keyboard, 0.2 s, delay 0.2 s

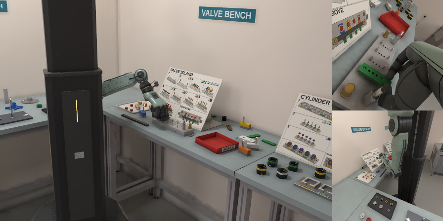R -16 630 1748, 5 100 0, 67 -3 -74, 3, tips 22 39 129, 25 69 131, 8 54 76, -13 51 68. Base. Camera 666, 1 31 95, 100 -3 0

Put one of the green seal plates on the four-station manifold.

> f1 x3
